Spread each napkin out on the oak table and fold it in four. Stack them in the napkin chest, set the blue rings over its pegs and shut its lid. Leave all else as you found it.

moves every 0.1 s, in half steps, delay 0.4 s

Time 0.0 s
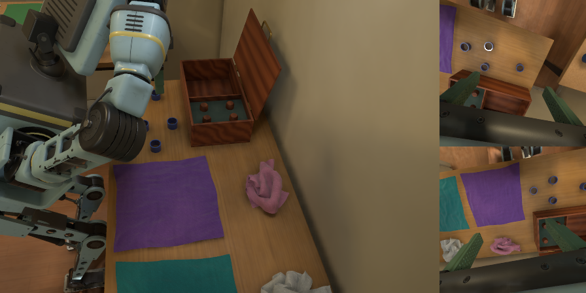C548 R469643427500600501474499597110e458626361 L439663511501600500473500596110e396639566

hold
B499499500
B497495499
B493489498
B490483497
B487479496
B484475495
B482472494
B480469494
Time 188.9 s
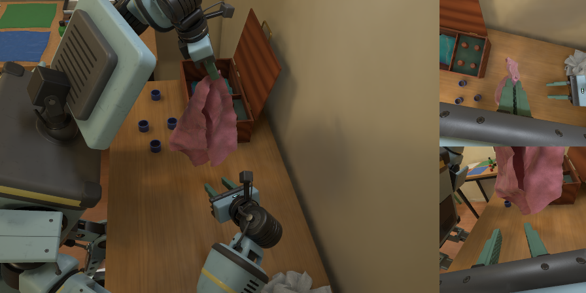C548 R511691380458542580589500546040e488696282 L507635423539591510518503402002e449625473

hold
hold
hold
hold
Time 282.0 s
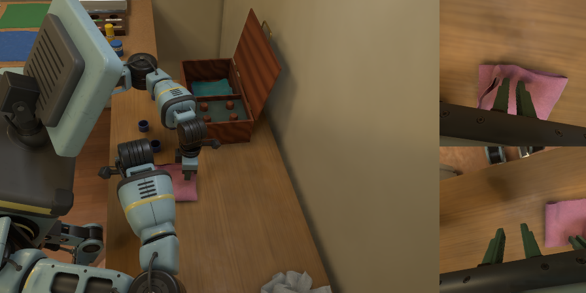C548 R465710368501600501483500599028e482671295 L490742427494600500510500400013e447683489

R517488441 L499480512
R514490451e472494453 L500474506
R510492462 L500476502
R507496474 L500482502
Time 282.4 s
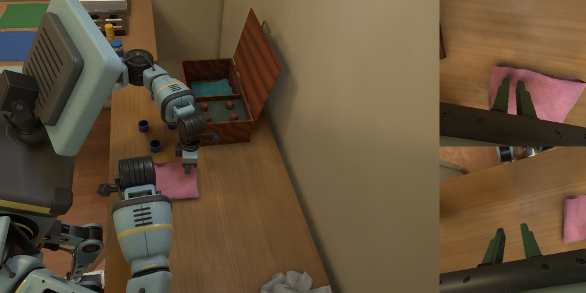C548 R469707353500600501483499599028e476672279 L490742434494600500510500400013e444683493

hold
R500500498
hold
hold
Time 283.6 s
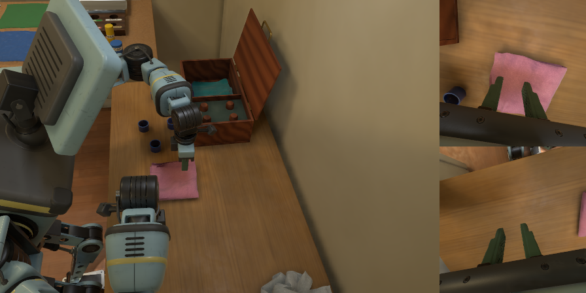C548 R471705344500600500483500599028e471672270 L486729425498600504516505401034e447676488

L485516429
L492512452
L497508476
hold
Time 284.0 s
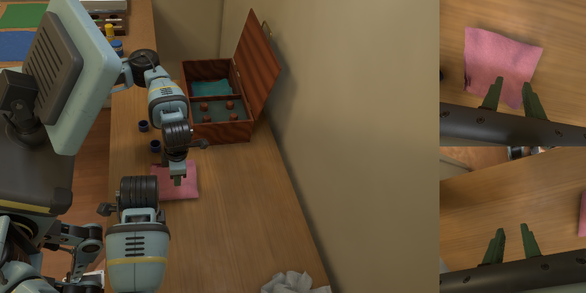C548 R471706344500600500483500599028e471672270 L482730407499600506518506402034e455675476

hold
L500500500
L500502500
L500510502
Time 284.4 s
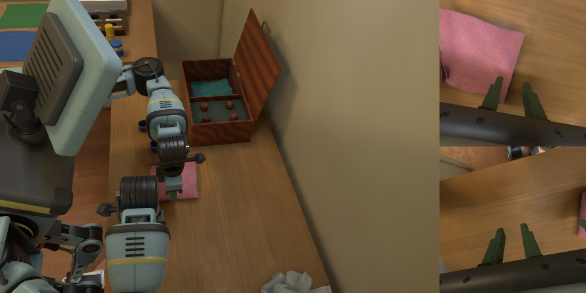C548 R471705344500600500483500599028e471672270 L480732401499600505518505402034e457676470

L502520506500502500500
L502530508502504500500
L504536510502504500500
L504538508502504500500
L504538508
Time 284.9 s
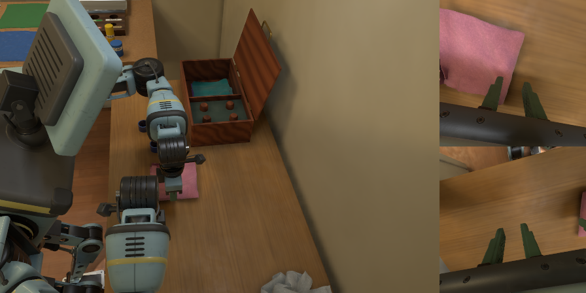C548 R471705344500600500483499599028e471672270 L481734401499600505517505402034e457677471

L502532508500502500500
L502520506500502500500
L500510502
hold
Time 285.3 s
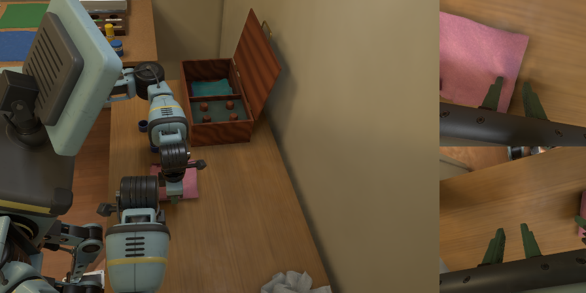C548 R471705344500600500483499599028e471672270 L481743403499600507514507401034e457682471

hold
L500504506502500500492
L500504510
L497504514500500502492
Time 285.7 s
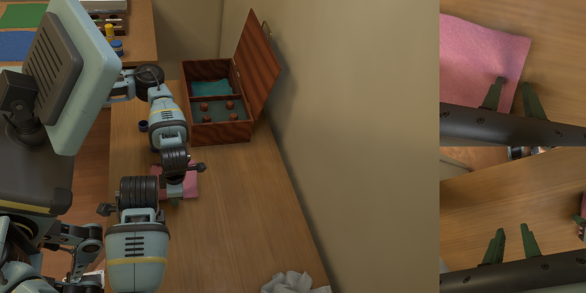C548 R471705344500600500483499599028e471672270 L482745404499600506513507401034e456683472

L497504514
L497504512502500500492
L498504508502500500500
L500504504500500500495
hold
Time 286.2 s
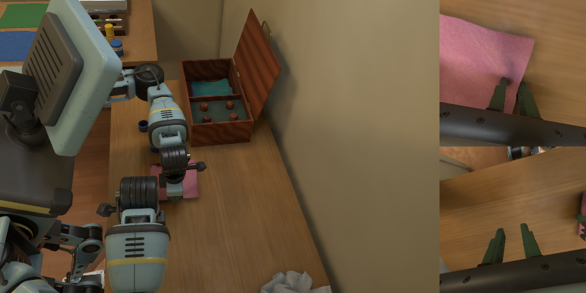C548 R471705344500600500483499599028e471672270 L481745406499600506513506401020e455683474

L500504502500500502496
hold
L498504500500500500496
hold
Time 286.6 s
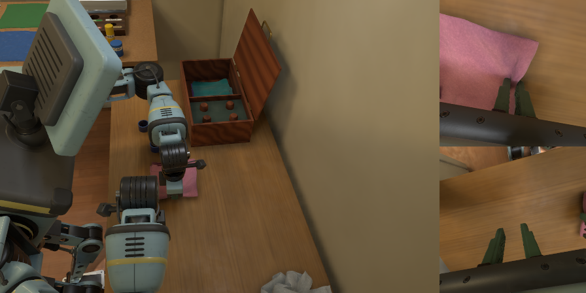C548 R471705344500600501483499599028e471672270 L481745407500600507513507401011e455683475

hold
hold
hold
hold
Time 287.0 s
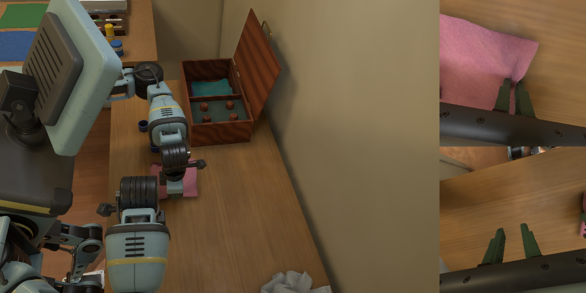C548 R471705344500600500483499599028e471672270 L481745407499600507513507401010e455683475

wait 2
L500488504
L500470508e498476506
L500452510
L499440512
L499434514500498500497
L499432516
